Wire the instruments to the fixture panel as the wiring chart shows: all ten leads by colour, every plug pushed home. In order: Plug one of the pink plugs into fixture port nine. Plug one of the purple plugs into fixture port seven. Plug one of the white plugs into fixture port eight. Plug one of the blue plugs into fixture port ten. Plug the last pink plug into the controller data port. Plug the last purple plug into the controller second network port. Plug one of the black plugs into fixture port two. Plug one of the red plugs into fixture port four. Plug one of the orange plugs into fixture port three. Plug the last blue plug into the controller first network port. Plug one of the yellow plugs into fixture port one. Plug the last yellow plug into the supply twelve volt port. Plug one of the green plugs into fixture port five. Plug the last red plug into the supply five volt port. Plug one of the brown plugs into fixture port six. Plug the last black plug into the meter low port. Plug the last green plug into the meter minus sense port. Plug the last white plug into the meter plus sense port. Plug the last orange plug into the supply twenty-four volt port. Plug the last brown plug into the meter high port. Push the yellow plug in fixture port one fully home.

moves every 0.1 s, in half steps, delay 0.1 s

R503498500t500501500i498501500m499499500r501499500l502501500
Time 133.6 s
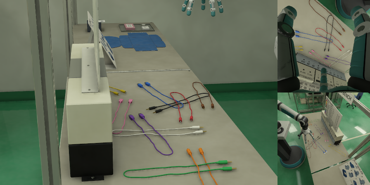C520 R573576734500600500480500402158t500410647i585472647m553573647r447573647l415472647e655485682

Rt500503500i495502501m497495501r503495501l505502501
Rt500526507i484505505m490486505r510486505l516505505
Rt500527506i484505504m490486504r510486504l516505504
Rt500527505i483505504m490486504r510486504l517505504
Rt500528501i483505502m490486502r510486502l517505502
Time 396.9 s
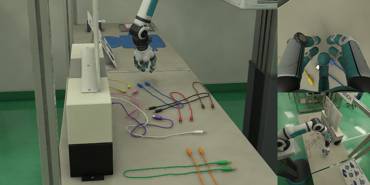C520 R515658775518588543526538411028t500475647i523492647m512516647r513483593l481493646e551512758

B486487500
hold
hold
hold
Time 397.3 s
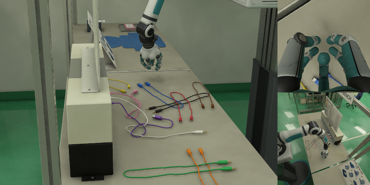C520 R520658781518588543526538411028t500475647i523492647m512516647r513483593l481493646e554512762

hold
hold
hold
hold
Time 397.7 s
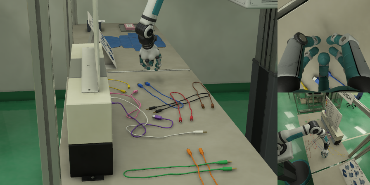C520 R519658780518588543526538411028t500475647i523492647m512516647r513483593l481493646e554512762

hold
R500496492503494500500
R496494480504486498500
R493492463510476498500
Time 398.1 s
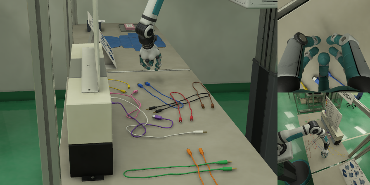C520 R519658779518588544528539412028t500475647i523492647m512516647r513483593l481493646e554512761

R490490447513468498500
R486486433515458498500
R484484426518452498500
R486484421521450501500
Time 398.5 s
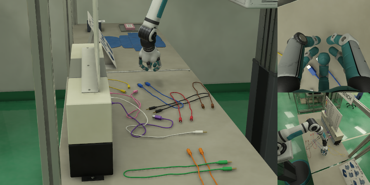C520 R516656766505582557552547428028t500475647i523492647m512516647r513483593l481493646e558514745

R486484421523450502500
R484486423521452503500
R486490427519454504500
R489504441516460504500
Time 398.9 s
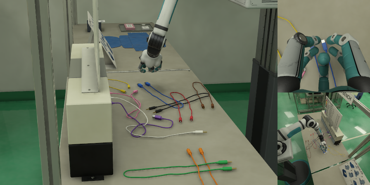C520 R512653749481572567572557460028t500475647i523492647m512516647r513483593l481493646e565517731

R491520454512468505500
R496536472507480504500
R498540487503490503500
R500534497
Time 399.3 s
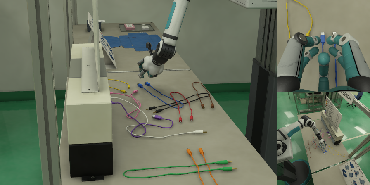C520 R509658740465566567577561480028t500475647i523492647m512516647r513483593l481493646e568527725

R501524501500498500500
hold
R503502503
hold
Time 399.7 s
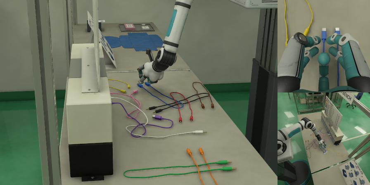C520 R509662739465565567577561481028t500475647i523492647m512516647r513483593l481493646e568530725

hold
R499500507
R495504514
R491508524
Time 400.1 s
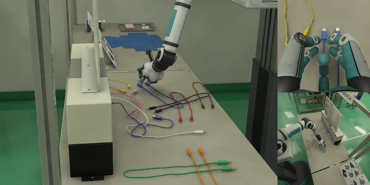C520 R509663741465565567577561481028t500475647i523492647m512516647r513483593l481493646e568531726

R487512532500502500500
R487518534
R488524533
R492524523499500501500
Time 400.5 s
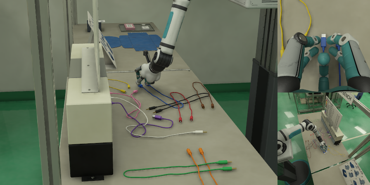C520 R506667747465565567577561480028t500475647i523492647m512516647r513483593l481493646e566533729

R496524516
R499520507
R502514504500500500500
R501508501
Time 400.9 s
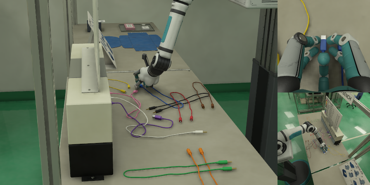C520 R505672749465566567577561480028t500475647i523492647m513515646r513483593l481493646e565539731

R500506503m499502500l499501501
R502506504m497504501l498503502
Rm494506501l496505503
Rm492508502l495506503
Rl492507503
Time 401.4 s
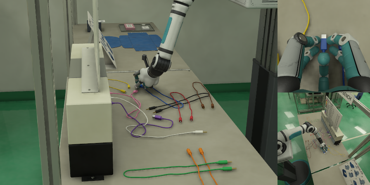C520 R505672749465565567576561480028t500475647i523492647m514515646r513483593l483493646e565540731

R503506506m489499500l505508500
Rm488490492l513507492
Rm488491492
Rm492497496l506505495
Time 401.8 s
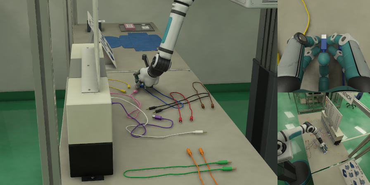C520 R505672749465565567577561480025t500475647i523492647m510511646r513483593l488495646e565540731

Rm492500498l504507497
hold
Rl504507497
Rm493500498l504506497
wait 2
Rm491491494l513505491
Rm490489491
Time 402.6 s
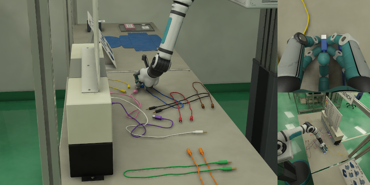C520 R504673749465565567577561480024t500475647i523492647m510511645r513483593l488495644e565540732

hold
Rm489492492l512507492
hold
hold
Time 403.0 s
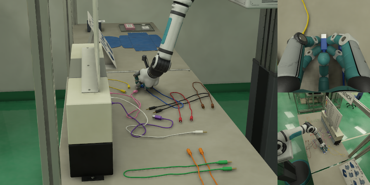C520 R505673749465566567577561480024t500475647i523492647m510509644r513483593l490494644e565541732

hold
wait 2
R501492501
R501484501
R501474501
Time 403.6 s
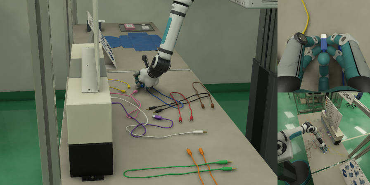C520 R505673749465566567577561480024t500475647i523492647m510509644r513483593l489494644e565540731

R503468503
R501462501
R500460503
R500466503
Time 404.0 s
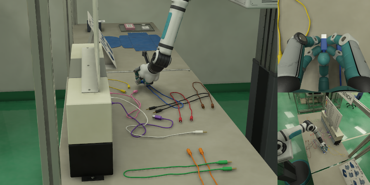C520 R505666749465566567577561480024t500475647i523492647m510509644r513483593l489494644e565533731

R503478503
hold
R503496503
hold
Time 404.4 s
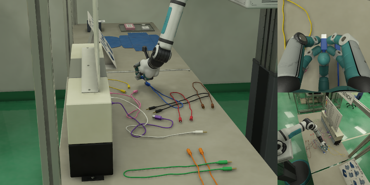C520 R505662749465566567577561480024t500475647i523492647m510509644r513483593l489494644e564528731

hold
hold
hold
hold
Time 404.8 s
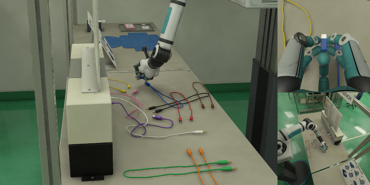C520 R505662749465566567577561480024t500475647i523492647m510509644r513483593l489494644e564528731

hold
R501488501
R500474500
R497462494500494500500
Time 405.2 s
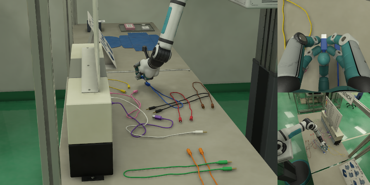C520 R505660749465566567577561480024t500475647i523492647m510509644r513483593l489494644e564526731

R495458487500488500500
R486460474500476500500
R477468460500464500500
R471482446499452499500
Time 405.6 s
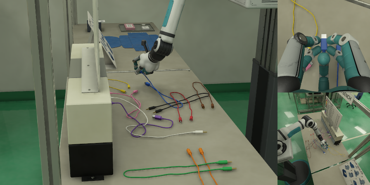C520 R503653745459566563578561488024t500475647i523492647m510509644r513483593l489494644e565519730

R466496436499442499500
R465500432499440499500
R463502431499438499500
R462502432497438500500
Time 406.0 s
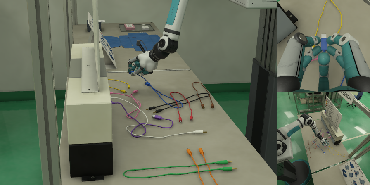C520 R494651729436567539577560524024t500475647i523492647m510509644r513483593l489494644e567515728

R461502434497438500500
R459506438497442500500
R460510443499446499500
R460518455500458500500
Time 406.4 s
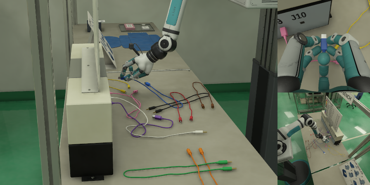C520 R485653713426567507560560554024t500475647i523492647m510509644r513483593l489494644e565517731

R461524466499470501500
R465526481497482500500
R469522493497492500500
R479514499
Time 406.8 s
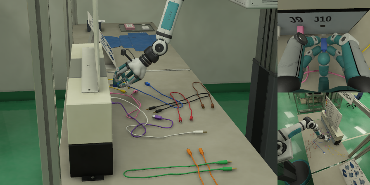C520 R477657706426567493549559564024t500475647i523492647m510509644r513483593l489494644e563523734

R490508502
R496502502
hold
R500496503
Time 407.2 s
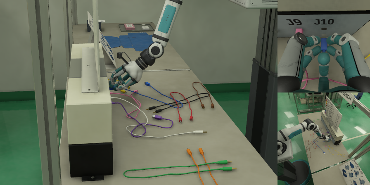C520 R474660706426567492548560564024t500475647i523492647m510509644r513483593l489494644e562528734

hold
hold
hold
R499496501
R494496503500498500500
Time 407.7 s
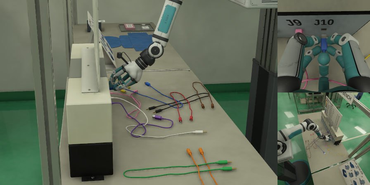C520 R473660706426567492548560564024t500475647i523492647m510509644r513483593l489494644e562528735

R490498502
R490498502
R490498502
R490496502
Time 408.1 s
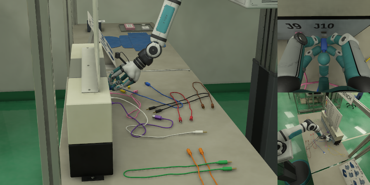C520 R471660706426567492547560565024t500475647i523492647m510509644r513483593l489494644e562528735

R492496500
R492498500
R492498500
R493496502
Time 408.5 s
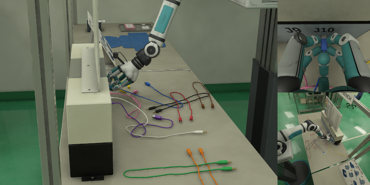C520 R469660705427567492547560565024t500475647i523492647m509510644r513483593l489495644e562530736

hold
R496496502
hold
hold
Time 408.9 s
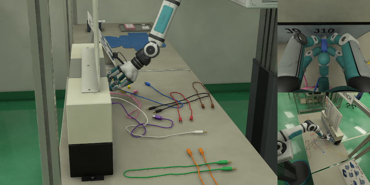C520 R469660705427567492547560565024t500475647i523492647m509511644r513483593l489496644e562530736

hold
R496496502
hold
R496496502500500503500
R493494502499500504500
R492494500497500506500
